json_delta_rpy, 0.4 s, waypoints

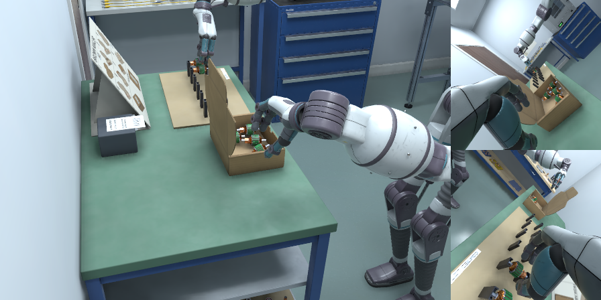R 756 -542 992, 25 -8 -96, 4 100 -7, 44, tips 22 25 153, 34 90 154, 9 90 154. L 756 184 1051, 34 -35 -87, 1 93 -37, 62, tips 21 -17 153, 34 -99 154, 9 -99 154. Base. Camera 1107 1102 1656, -22 -81 -55, -96 26 0

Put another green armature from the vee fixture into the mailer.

{"right": {"position": {"x": 1.7, "y": -0.3, "z": -43.8}, "rotation": {"roll": -5.0, "pitch": 6.7, "yaw": -1.0}, "thumb": {"thumb_x": 0.1, "thumb_y": 0.0, "thumb_z": 0.0}, "index": {"index_x": 0.0, "index_y": 0.9, "index_z": 0.0}, "middle": {"middle_x": 0.0, "middle_y": 0.5, "middle_z": 0.0}}, "left": {"position": {"x": 0.8, "y": 0.6, "z": -0.5}, "rotation": {"roll": -0.1, "pitch": 0.0, "yaw": 0.0}, "thumb": {"thumb_x": 0.1, "thumb_y": -0.5, "thumb_z": 0.0}, "index": {"index_x": 0.0, "index_y": 0.6, "index_z": 0.1}, "middle": {"middle_x": -0.1, "middle_y": 0.1, "middle_z": -0.1}}, "base": {"forward": 0.0, "left": 0.1, "turn_left": 0.0}}
